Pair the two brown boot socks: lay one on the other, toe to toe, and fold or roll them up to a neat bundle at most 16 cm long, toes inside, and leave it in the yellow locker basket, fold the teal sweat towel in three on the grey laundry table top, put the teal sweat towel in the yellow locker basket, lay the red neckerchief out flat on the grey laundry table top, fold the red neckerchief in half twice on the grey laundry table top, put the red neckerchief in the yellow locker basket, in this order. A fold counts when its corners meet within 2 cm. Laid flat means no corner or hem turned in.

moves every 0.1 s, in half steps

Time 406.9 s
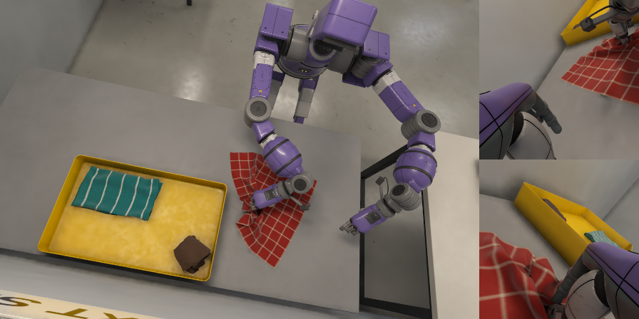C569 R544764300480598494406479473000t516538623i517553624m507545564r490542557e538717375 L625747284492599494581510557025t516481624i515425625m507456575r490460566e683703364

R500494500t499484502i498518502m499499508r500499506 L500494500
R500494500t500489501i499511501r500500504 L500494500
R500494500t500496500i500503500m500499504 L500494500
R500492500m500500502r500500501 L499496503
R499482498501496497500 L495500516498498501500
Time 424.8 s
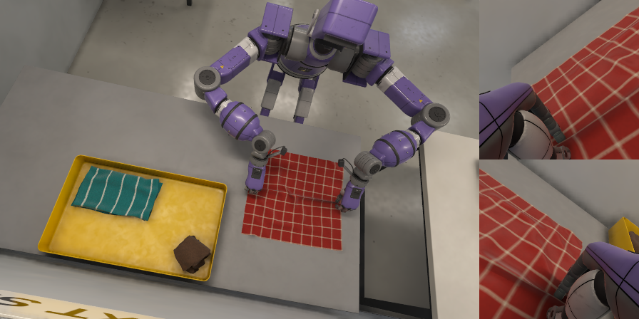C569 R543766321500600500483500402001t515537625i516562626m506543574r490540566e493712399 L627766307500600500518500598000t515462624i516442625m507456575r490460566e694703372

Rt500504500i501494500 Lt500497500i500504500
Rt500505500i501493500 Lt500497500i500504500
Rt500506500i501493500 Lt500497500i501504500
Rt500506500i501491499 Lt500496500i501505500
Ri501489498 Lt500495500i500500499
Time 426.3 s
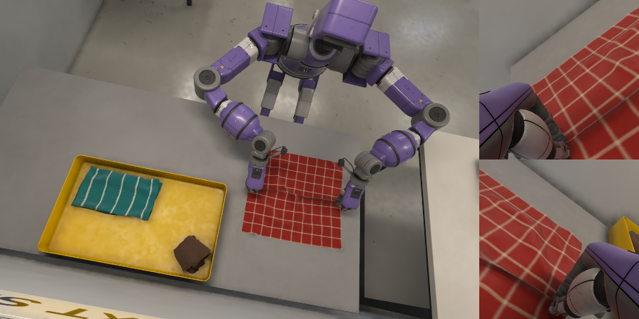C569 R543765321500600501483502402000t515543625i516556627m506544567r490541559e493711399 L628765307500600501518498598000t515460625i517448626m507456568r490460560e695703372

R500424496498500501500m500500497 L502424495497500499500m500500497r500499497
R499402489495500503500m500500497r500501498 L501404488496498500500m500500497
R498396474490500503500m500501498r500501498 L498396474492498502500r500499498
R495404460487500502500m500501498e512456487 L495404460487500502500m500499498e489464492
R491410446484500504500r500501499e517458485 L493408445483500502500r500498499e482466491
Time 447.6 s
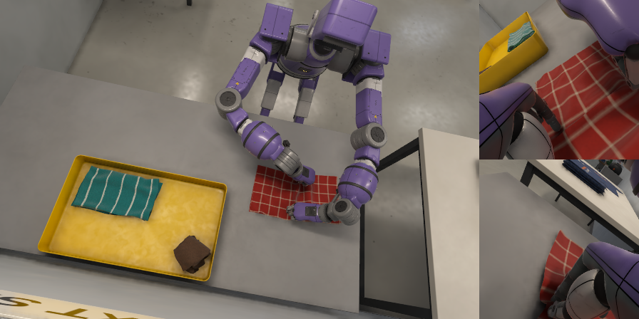C569 R589764330500600500599500485000t515540625i517554626m506545563r490543555e514719384 L585766296501600500599499486032t515486624i515421625m506456575r490459566e639714355

Lt500497500i500502501
Lt500495500i500504500
L500510500i500505500
Lt500496500i500505500
Lt500496500i500505500
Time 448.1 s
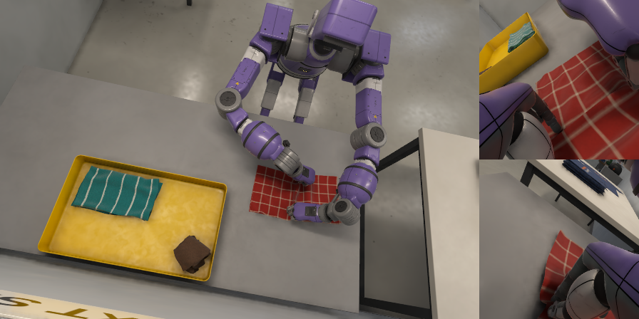C569 R588764330500600500599500485000t515540625i517554626m506545563r490543555e514719384 L584766296500600500599500486027t515482624i515424625m506456575r490459566e638714355

L502512499t500496500i500505500
Lt500496500i500505500
Lt500496500i501505500
Lt500496500i501506500
Lt500496500i500506500
L503510501t500495500i500506500
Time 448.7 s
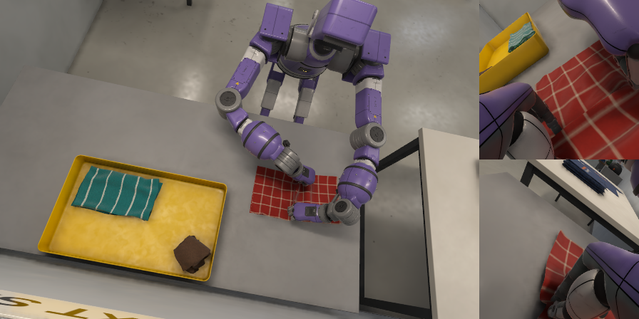C569 R589764330500600500599500485000t515540625i517554626m506545563r490543555e514719384 L584766296500600500599500486020t515478625i515429626m506456575r490459566e638714355

Lt500495500i500506500
L504512500t500495500i500506500
Lt500495500i501507500
Lt500495500i501507500
Lt500494500i501508500
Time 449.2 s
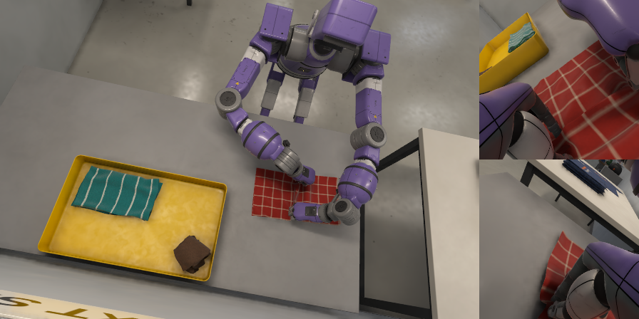C569 R588764330500600500599500485000t515540625i517554626m506545563r490543555e514719384 L584766296500600500599500486011t515472625i515435626m506456575r490459566e638714355

Lt500494500i501508500
L504512500t500494499
L504512500t500494499i500502499
Lt500494500
Lt500496500
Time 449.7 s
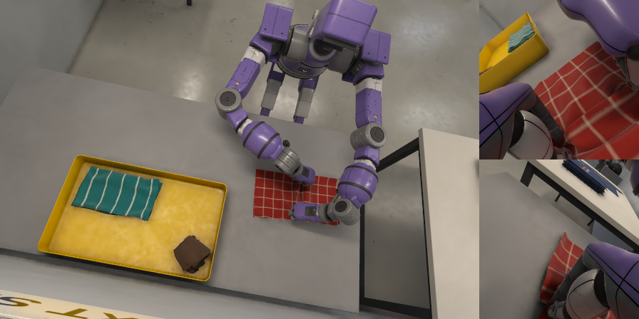C569 R588764330500600500599500485000t515540625i517554626m506545563r490543555e514719384 L584766296500600500599500486001t515464625i516440626m506456575r490459566e638714355

Lt500495500
Lt500494500
hold
Lt500495499i500503499
L500510500t501488495i502512496m500501498r500500499
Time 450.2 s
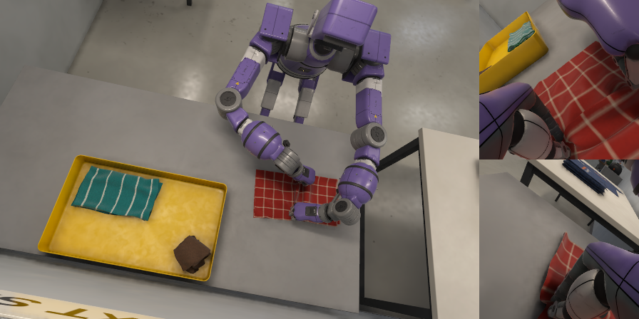C569 R589764330500600500599500485000t515540625i517554626m506545563r490543555e514719384 L585766296501600500599499487000t515460625i515439626m506456575r490459566e638714355

Lt502480491i503521492m500500497r500500497
L500510500t503476489i505524490m500500497
Lm500500497r500500497
Lm500500497r500500497
Lm500500497
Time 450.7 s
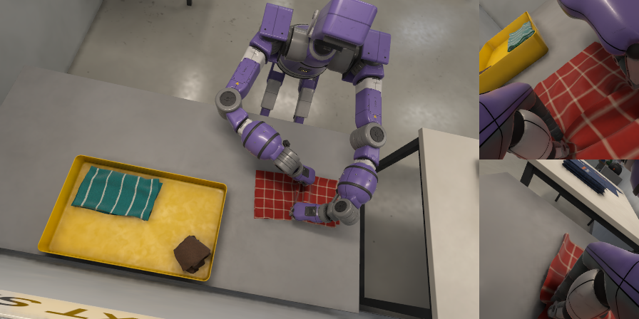C569 R588764330500600500599500485000t515540625i517554626m506545563r490543555e514719384 L584766296501600500599499486000t515458624i516443625m507456570r490459562e638714355

Lm500500497r500500497
Lm500500497
R500498500 L503506501m500500497r500499497
R499482498 L503488501m500500497
R500458500 L503462501i504522490m500500497r500499498
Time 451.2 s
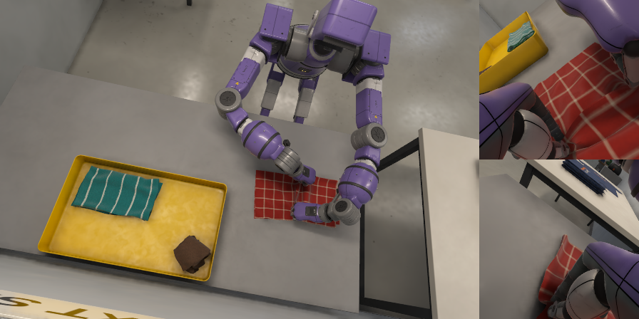C569 R588761330500600500599500484000t515540625i517554626m506545563r490543555e513719384 L585764296501600500599499486000t515458624i516443625m507456565r490458557e639714355

R502430504 L504424503m500500497r500499499
R505410511 L505402511m500499498r500499499
R510400524e493446499 L510394524500502500500r500499499
R518404540500500500500e490446503 L517398538
R527412554e491450505 L523408554501502502500
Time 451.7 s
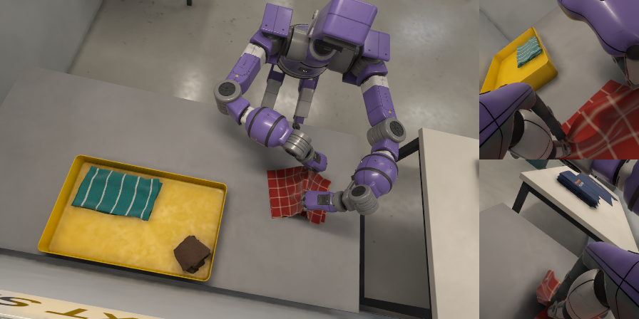C569 R591738336500600500599500484000t515540625i517554626m506545563r490543555e512707383 L588738302501600500599499486000t517458624i518443625m507455563r490457556e649704354

R535414565500502500500e496450502 L529414566501504502500e581466510
R544424565e506454499 L538424566e577468515
R554428558e520452495 L548428559503504501500
R574440541 L568440542
R592454523 L588454523
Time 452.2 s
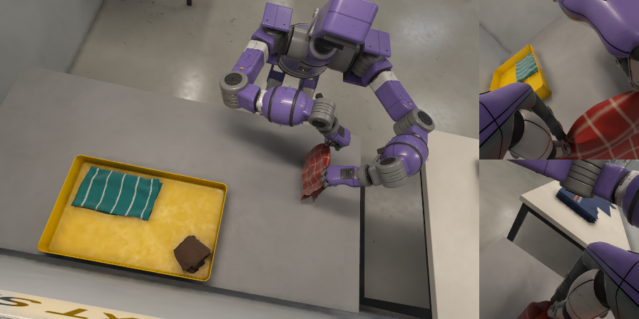C569 R607719351500600500599500483000t515540625i517554626m506545563r490543555e516694382 L601720316500600500599499483000t517458624i518443625m507455563r490457556e670695359

R605472503 L604472501
R600482490 L602480489
R577490488 L579490487
R554494491e552486492 L554494491
R527498495e523488497 L525496496e511498504
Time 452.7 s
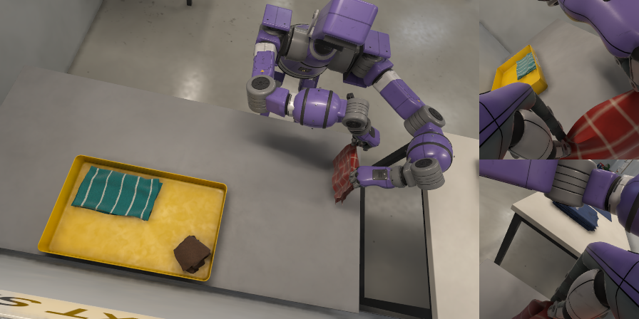C569 R627715349500600500599500484000t515540625i517554626m506545563r490543555e537688376 L621716315500600500599500483000t517458624i518443625m507455563r490457556e681696363

L505498497
hold
hold
hold
hold
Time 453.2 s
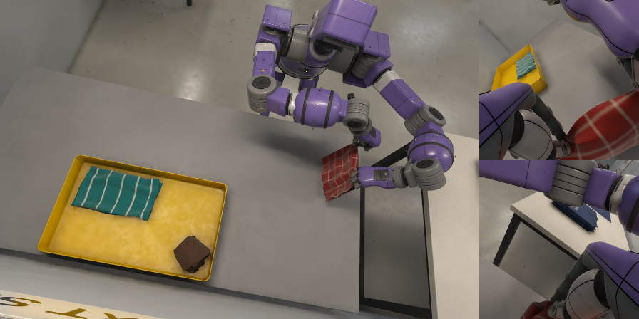C569 R628715349500600500599500484000t515540625i517554626m506545563r490543555e537688376 L622716314500600501599500483000t517458624i518443625m507455563r490457556e681695363

hold
hold
hold
R487516502500502500500 L488514504
R471532504 L470530506497500499500
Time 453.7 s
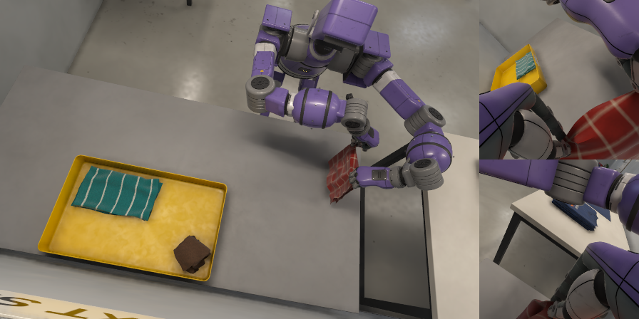C569 R627716349500600500599500483000t515540625i517554626m506545563r490543555e536689376 L621717315500600500599500483000t517458624i518443625m507455563r490457556e681695363

R441542507 L440540510
R417546513 L415544514
R403544516e407532529 L402542518e463512481
R399540518 L397540518e457510481
R395544519 L397542518e450516481
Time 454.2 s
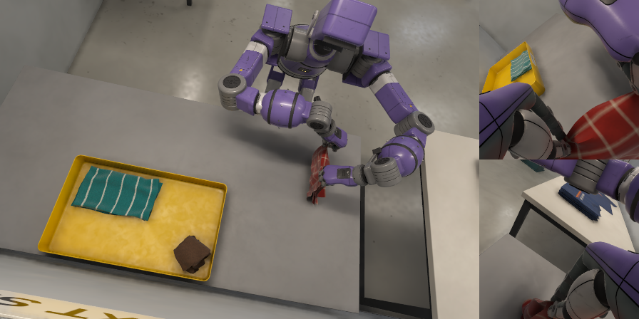C569 R603729353501600499598499483000t515540625i517554626m506545563r490543555e515697382 L597729319501600500599499483000t517458624i518443625m507455563r490457556e673700359

R397548518 L397548518e445518481
R403554516 L403556517e444520482
R407562516 L408564517e443526484
R410564517 L409564515e443526489
R412564516 L411564514e440528492
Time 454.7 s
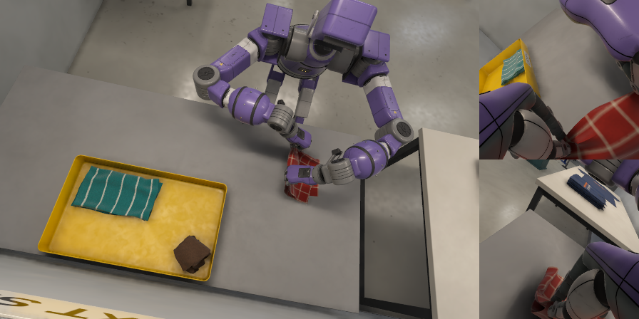C569 R580743357501600499598499483000t515540625i517554626m506545563r490543555e494708398 L574743323501600500598499483000t517458624i518443625m507455563r490457556e657705355

R410566517 L412566516e431530492
R412564516 L412566516e429530498
R415560514 L416560516e431528501
R428548512 L428548512e437522505
R446536509 L446536509e451516505
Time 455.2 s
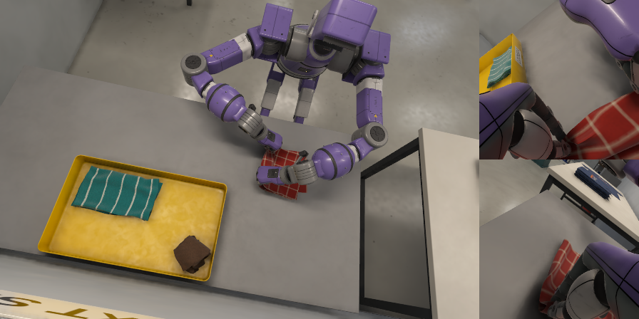C569 R555759362501600499598499483000t515540625i517554626m506545563r490543555e482715416 L550760327501600500598499483000t517458624i518443625m507455563r490457556e639713355

R461526506 L461526506
R471520506 L473518505
R475516504501500502500 L475516504
R485508501 L486510503
R494504501
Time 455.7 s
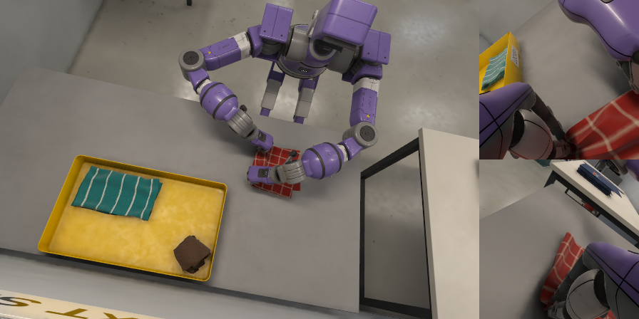C569 R549763363500600500598500483000t514540625i517554626m506545563r490543555e479716421 L543764329501600500599499483000t517458624i519443625m507455563r490457556e631715356

hold
hold
L499500498t501477489
L499498498t500488494i500512494m500501502r500501502
L500496500t499510499i498494499m500502507r500501505
L500494500t499524501i497481501m500500508r500502509
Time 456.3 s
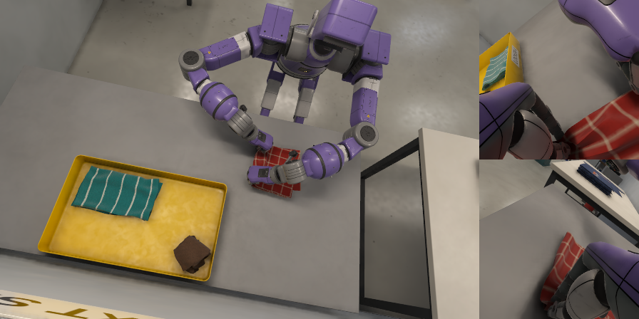C569 R549763363500600500598500483000t514540625i517554626m506545563r490543555e479716421 L544763328501600499599499483000t516461623i517441624m507456567r490458559e631715356

L499494498t499528501i498478501m499501509r500502508
L499494498t499520501i498484501r500501505
L500494500t499508500i499495500
L500494500
L500496500
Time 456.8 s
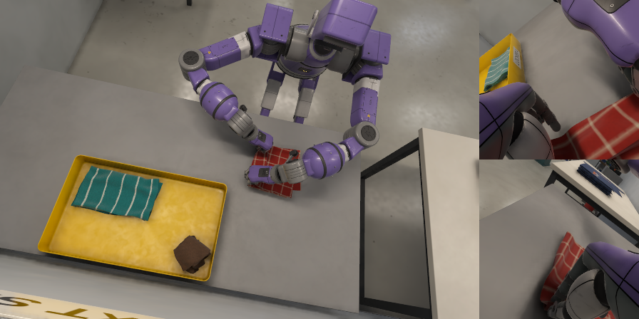C569 R549763363500600500598500483000t514540625i517554626m506545563r490543555e479716421 L544762328501600499599499483031t515485625i515421626m506457574r490460566e631714356

L500492500
L504474498501490502500
L509454495501478502500
L519444493500462500500e543456492
L529450490500448500500e555448493
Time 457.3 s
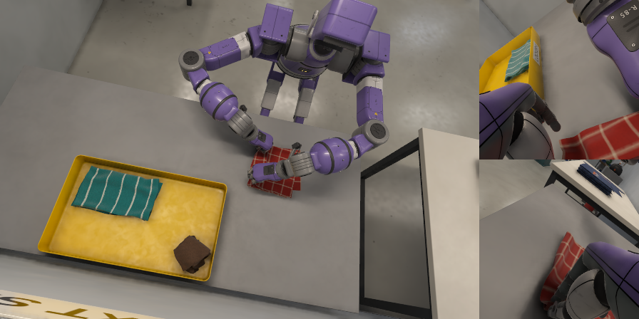C569 R549763363500600500598500483000t514540625i517554626m506545563r490543555e479716421 L546753327500600500600500499031t515485625i515421626m506457574r490460566e637709354

L537466488501442502500e561454496
L540482491503440501500
L543492492502438499500
L543496492500438500500
L543496492500438500500
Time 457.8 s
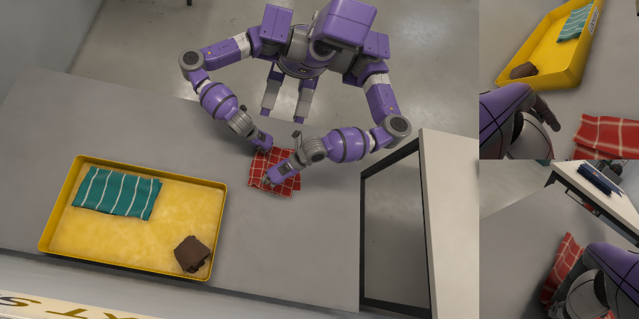C569 R549763363500600500598500483000t514540625i517554626m506545563r490543555e479716421 L558748325500600500583500556031t515485625i515421626m506457574r490460566e650698354

L543496492500438500500
L541498493502438499500
L538498492502438499500e506480504
L531500495500438500500e492482502
L523502497500440500500e482488500
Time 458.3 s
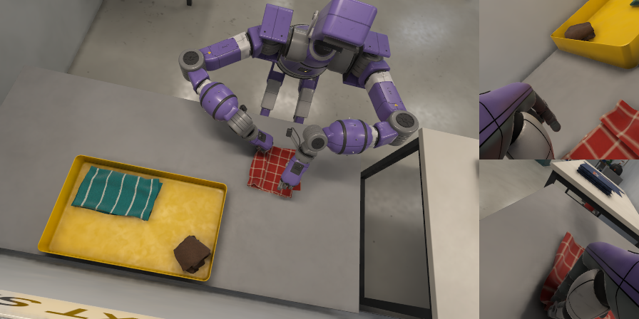C569 R549763363500600500598500483000t514540625i517554626m506545563r490543555e479716421 L568748323499600500539500592031t515485625i515421626m506457574r490460566e653694355

L518504500500440500500e468492498
L513504500502438499500e459492498
L510506502502440499500e454496498
L509506504499442498500e453500499
L506506504499452498500e460502500
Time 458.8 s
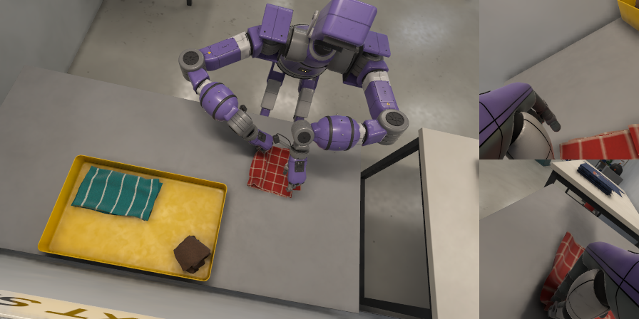C569 R549763363500600500598500483000t514540625i517554626m506545563r490543555e479716421 L571749323500600500485500599031t515485625i515421626m506457574r490460566e644692355

L504504503500466500500
L503504501502482499500
hold
hold
L504506498500510500500t500497500i500501500
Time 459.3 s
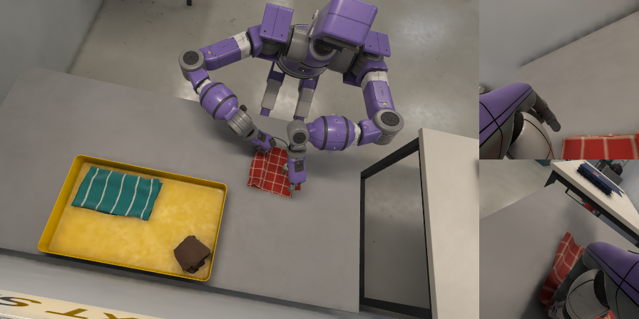C569 R549763363500600500598500483000t514540625i517554626m506545563r490543555e479716421 L572749323500600500474500597031t515485625i515421626m506457574r490460566e640693355

L510516497500520500500i500502500
L520528495500532500500
L526538494500542500500
L530542494502546499500e566516502
L528544493502546499500e565516505
